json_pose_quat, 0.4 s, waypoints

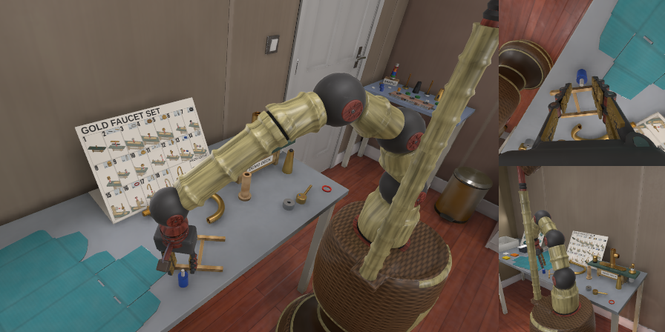R 319 580 86, 13 -16 -98, 75 66 -1, 44. Base. Camera -162 857 818, 57 -59 -57, -67 -74 9
{"arm": {"position": [0.319, 0.580, 0.086], "rotation": [0.091, 0.407, 0.908, -0.045], "gripper": 0.044}, "base": [0.000, 0.000, 0.000]}

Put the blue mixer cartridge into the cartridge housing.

{"arm": {"position": [0.321, 0.580, 0.052], "rotation": [0.095, 0.407, 0.907, -0.045], "gripper": 0.021}}
